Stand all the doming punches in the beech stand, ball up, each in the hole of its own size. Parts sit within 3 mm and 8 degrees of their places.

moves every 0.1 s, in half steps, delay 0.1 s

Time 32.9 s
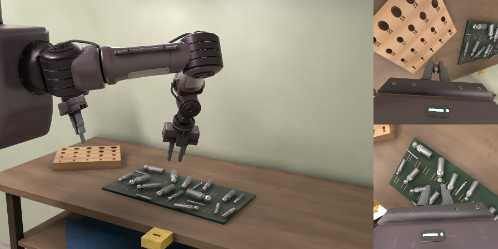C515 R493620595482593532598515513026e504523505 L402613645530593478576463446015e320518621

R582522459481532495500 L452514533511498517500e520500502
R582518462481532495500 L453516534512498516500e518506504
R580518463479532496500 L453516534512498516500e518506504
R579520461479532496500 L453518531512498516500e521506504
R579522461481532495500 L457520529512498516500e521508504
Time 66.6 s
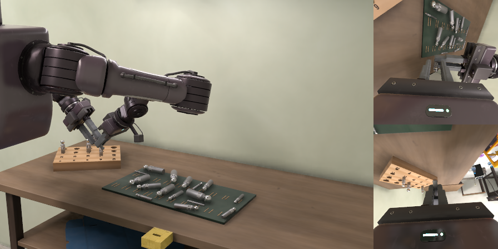C515 R426611608438571533453500412009e499549519 L425608609562571467563429467018e307537619

hold
R497502500500500500515
hold
hold
hold
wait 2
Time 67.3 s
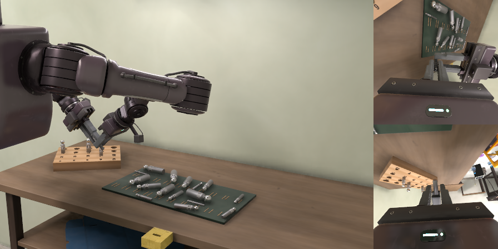C515 R426612608438571533453500412024e499549519 L425608609562571467563429467009e308537619

R498498497
R504494495 L493496501
R514488492502498499500 L488490504
R535486483502492496500 L479484512e501484504
R556490477503484490500 L471482518502502503500
R572504475505476486500 L464490525506500511500
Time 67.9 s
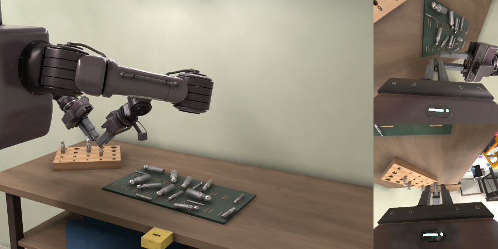C515 R430609606438571532455501411024e501547516 L423606610562571467563429467009e305536619

R580516473505470484500 L461500531508500517500
R586522474504468482500e505468491 L460508536509500518500
R586524474505468481500e505468496 L460510539510500520500
R586522474505468481500 L458510540510500520500
R585522472505468481500 L458508538510500520500
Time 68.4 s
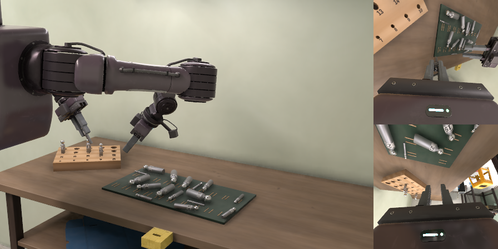C515 R453613599442579519482510402024e503540514 L413606619551581472572442462009e305530618

R585522472505468481500 L458510538512500521500
R586522474505468481500 L458508538513500520500
R586522474505468481500 L458508538510500520500
R586522474505466481500 L457508539510500520500
R587522475507466479500 L458508540510502520500
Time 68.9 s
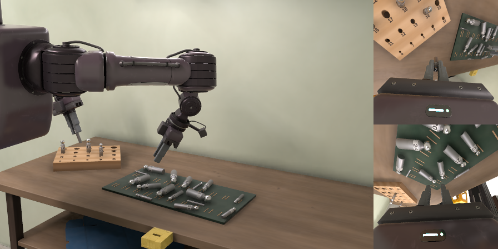C515 R478619591453588507514516402024e502534516 L402608630534592481581461457009e307525619

R587520475507468479500e497480512 L460508539512500521500
R586520474505468481500 L458508538512500521500
R589520474505468481500 L457508539512500519500
R587522475505468481500 L458508538510500520500e538480506
R587520475505466481500 L458508538510500520500e542476505
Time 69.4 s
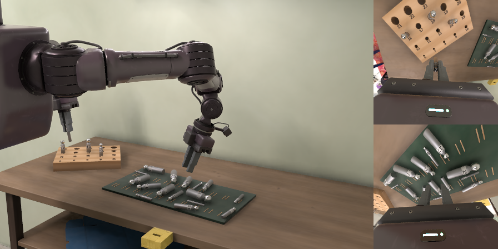C515 R504624585468595500546516413024e501530519 L391610641516598491587482454009e312522620

R587520475505466481500 L461510535512500519500e538488506
R587520475507468479500 L467518529509500515500e536500507
R586520476507468479500 L479532516505500509500e533504507
R583522476505468481500e497526510 L488544507504500505500e529514508
R575528479505470481500e498538507 L494548502
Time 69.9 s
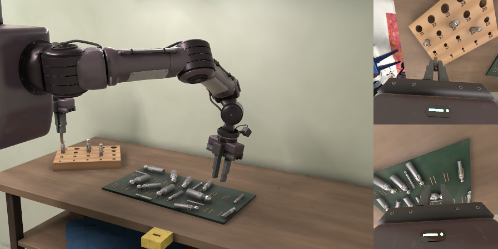C515 R529630578486599498573509433024e500529521 L383614650501600499588499453009e317519621

R564536481505472484500e497540510 L496548501500500500500
R540534486503478488500 L497536500
R517526492503488490500 L497522500
R502512496502494496500 L496512498
L496504498
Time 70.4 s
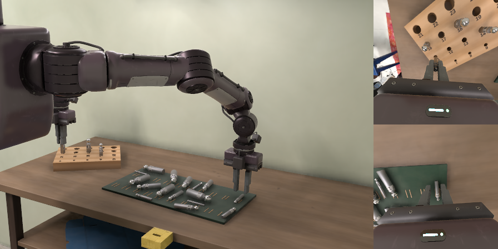C515 R544638575499600500587500451024e500535522 L383625650500600500588500453009e320524622

hold
R496500498
hold
hold
hold
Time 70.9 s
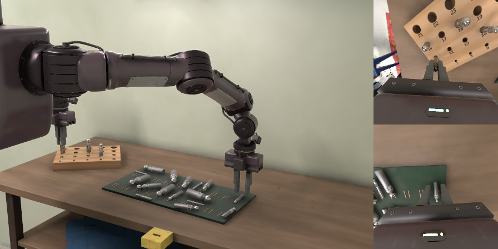C515 R545639575499600500588501452024e500536522 L383625650500600500588500453009e320525622

hold
R492498496
hold
R494498495
hold
hold
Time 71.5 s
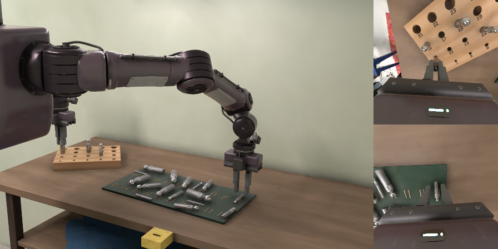C515 R544639574500600500588501452024e501535521 L383625650500600500588500453009e320525622

hold
L496504498
R495504496499502498500 L496508498
R495506496 L496512498
R496506498500502500500 L496512498
R496504498 L496512498
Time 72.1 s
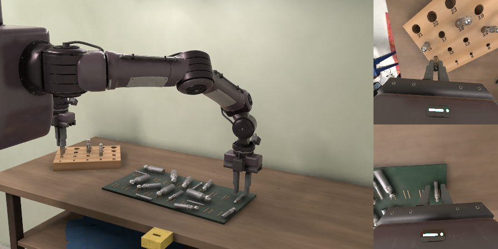C515 R544640574500600500587500451024e500536522 L382627650500600500588500453009e320525622

R495504496 L497512500
R495504496502502499500 L497514500
R495506496 L497514500
R495506496 L497512500
R496504498 L497510500
